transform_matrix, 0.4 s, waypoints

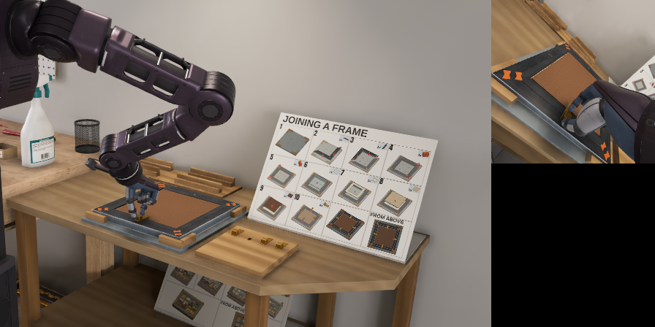R 292 -218 42, 0 0 -100, 97 -24 0, 8, tips 13 24 104, 14 53 105, 5 38 53, -8 36 47, -18 35 43. Base. Camera -907 -792 585, 92 24 -29, 27 -96 6
matrix: 0.244 0.970 -0.001 0.292 0.970 -0.244 0.004 -0.218 0.003 -0.002 -1.000 0.042; gripper: 0.008; thumb: 0.013 0.024 0.104; index: 0.014 0.053 0.105; middle: 0.005 0.038 0.053; ring: -0.008 0.036 0.047; little: -0.018 0.035 0.043
base: 0.000 0.000 0.000

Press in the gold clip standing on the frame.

matrix: 0.244 0.970 0.000 0.272 0.970 -0.244 0.003 -0.214 0.003 -0.001 -1.000 0.049; gripper: 0.014; thumb: 0.013 0.020 0.104; index: 0.013 0.058 0.105; middle: 0.005 0.036 0.060; ring: -0.008 0.035 0.053; little: -0.018 0.033 0.048
